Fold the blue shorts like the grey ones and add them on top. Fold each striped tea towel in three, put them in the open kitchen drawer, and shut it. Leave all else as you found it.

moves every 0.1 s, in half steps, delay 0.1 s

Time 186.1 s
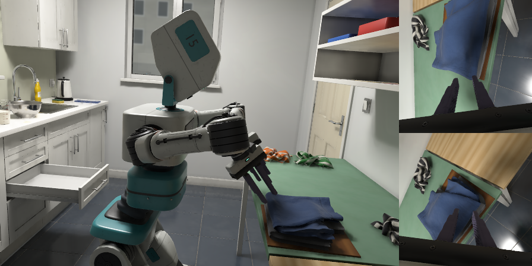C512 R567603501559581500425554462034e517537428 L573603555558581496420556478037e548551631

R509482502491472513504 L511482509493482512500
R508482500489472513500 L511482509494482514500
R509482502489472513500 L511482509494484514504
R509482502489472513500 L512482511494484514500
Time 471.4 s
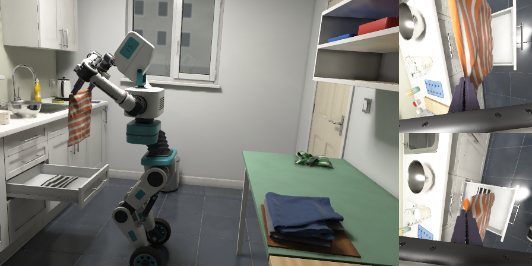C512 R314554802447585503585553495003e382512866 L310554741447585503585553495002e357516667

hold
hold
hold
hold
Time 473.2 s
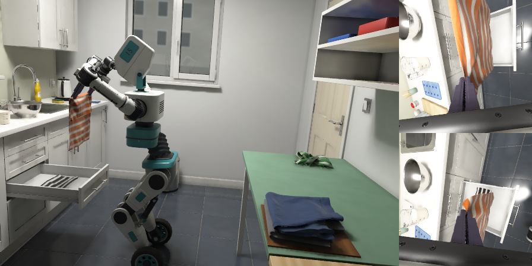C512 R314563802447585503585553495003e382522866 L310563741447585503585553495002e357525667

R500548500e499544502 L500548500e499544498
R500542500e500542500 L500542500e500542500
R500538500e502540499 L500540500e500542500
R500540500e500540500 L500540500e500542500
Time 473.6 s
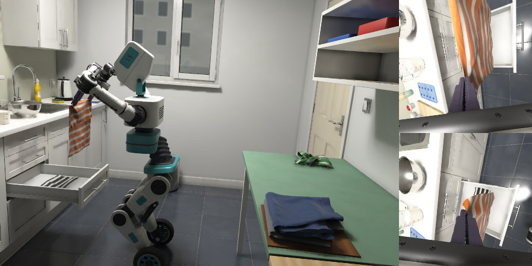C512 R314573802447585503585553495003e382531866 L310573741447585503585553495002e357535667

R500542500e500542500 L500540500e500540500
R500540500e500542500 L500540500e500540500
R500540500e500542500 L500540500e500542500
R500542500e500542500 L500542500e500542500
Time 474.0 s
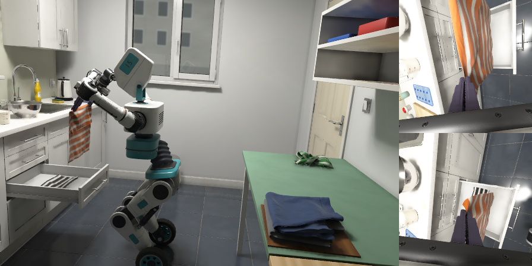C512 R314582802447585503585553495003e382540866 L310582741447585503585553495002e357544667

R500542500e500542500 L500542500e500542500
R500542500e500542500 L500542500e500542500
R500540500e500540500 L502540499e502542499
R500540500e500542500 L500542500e500542500
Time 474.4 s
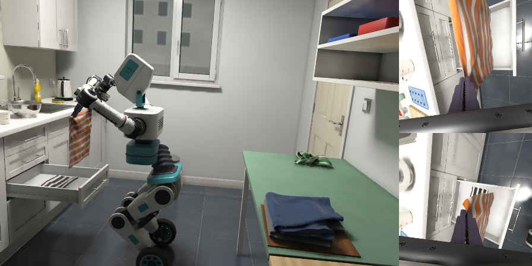C512 R314591802447585503585553495003e382549866 L310591741447585503585553495002e357553667

R500542500e500542500 L499542498e500542500
R500542500e500542500 L500542500e500542500
R501542502e500542500 L500542500e500542500
R501540502e500540500 L500540500e500540500
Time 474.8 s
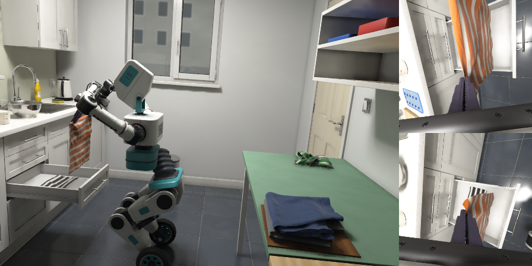C512 R314600802447585503585553495003e382559866 L310601741447585503585553495002e357562667

R500538500e500538500 L500538500e500538500
R500538500e500538500 L500538500e500538500
R500538500e500540500 L500538500e500540500
R500540500e500540500 L500540500e500540500
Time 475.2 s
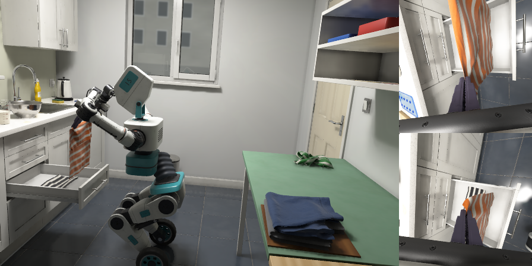C512 R314609802447585503585553495003e382567866 L310609741447585503585553495002e357571667

R500538500e500540500 L500538500e502540499
R500536500e502540499 L500536500e502540499
R500530500e503538497 L500532500e502538501
R500522500e501530498 L500522500e502528501
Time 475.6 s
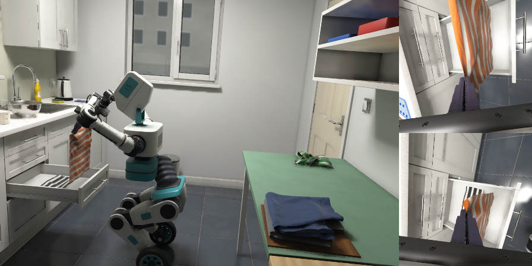C512 R314617802447585503585553495003e382576866 L310617741447585503585553495002e357580667

R500514500e500516500 L499512498e502516499
hold
hold
hold
